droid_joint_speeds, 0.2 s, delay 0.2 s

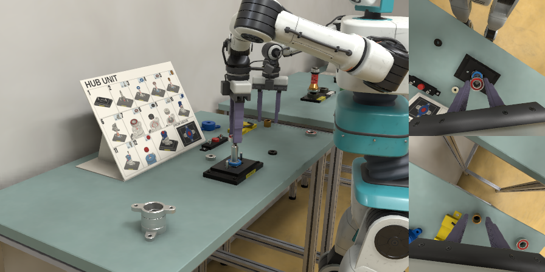R joints 110 81 -124 114 -94 75 -61, 371 -410 31, 0 0 -100, -100 -4 0, 52. L joints 112 24 -113 108 106 -71 99, 408 77 111, 0 0 -100, -38 92 -1, 41. Torso joints 382. Base. Camera 182 1353 531, 23 -92 -31, -97 -25 2

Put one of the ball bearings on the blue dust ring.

[0.00, 0.00, 0.00, 0.00, 0.00, 0.00, 0.00, 0.60, -0.19, -0.06, -0.17, -0.03, -0.22, 0.21, 0.07, 0.76, -0.003, 0.000, 0.000, 0.00]
